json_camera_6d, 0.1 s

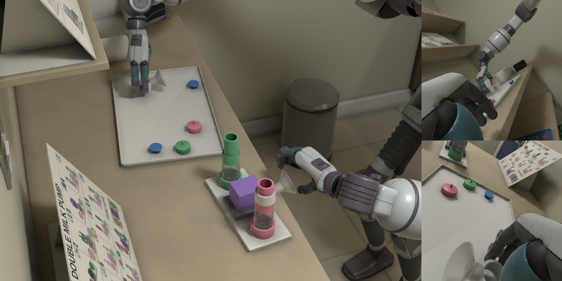R -218 -189 2071, 2 79 61, -9 61 -79, 39, tips 22 29 153, 34 89 155, 9 89 154. L 224 94 1727, -35 35 87, 53 84 -12, 62, tips 22 -16 153, 34 -99 155, 9 -100 155. Base. Camera 1213, -1 -77 -64
{"right": {"position": [-0.218, -0.189, 2.071], "rotation": [0.996, 0.039, -0.079, -0.086, 0.612, -0.786], "gripper": 0.039, "thumb": [0.022, 0.029, 0.153], "index": [0.034, 0.089, 0.155], "middle": [0.009, 0.089, 0.154]}, "left": {"position": [0.224, 0.094, 1.727], "rotation": [0.773, -0.415, 0.480, 0.527, 0.841, -0.121], "gripper": 0.062, "thumb": [0.022, -0.016, 0.153], "index": [0.034, -0.099, 0.155], "middle": [0.009, -0.100, 0.155]}, "base": [0.000, 0.000, 0.000]}

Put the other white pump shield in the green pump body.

{"right": {"position": [-0.197, -0.187, 2.029], "rotation": [0.997, 0.032, -0.073, -0.077, 0.614, -0.786], "gripper": 0.024, "thumb": [0.023, 0.050, 0.148], "index": [0.032, 0.078, 0.153], "middle": [0.008, 0.078, 0.151]}, "left": {"position": [0.225, 0.094, 1.726], "rotation": [0.773, -0.415, 0.480, 0.527, 0.841, -0.121], "gripper": 0.062, "thumb": [0.022, -0.016, 0.153], "index": [0.034, -0.099, 0.155], "middle": [0.009, -0.100, 0.155]}, "base": [0.000, 0.000, 0.000]}
